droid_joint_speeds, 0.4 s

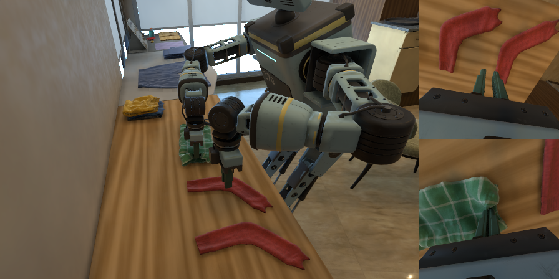R joints 104 0 -103 81 81 -74 92, 458 76 831, 4 3 -100, 14 99 4, 2. L joints 112 74 -91 116 -92 88 -139, 424 386 952, 0 1 -100, 0 100 1, 16. Torso joints 438. Base. Camera 579 905 1445, -18 -82 -55, -97 23 -4

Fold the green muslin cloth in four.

[0.06, 0.33, 0.10, 0.41, -0.02, 0.08, 0.06, 0.99, 0.00, 0.00, 0.00, 0.00, 0.00, 0.00, 0.00, 0.86, 0.000, 0.000, 0.000, 0.000]
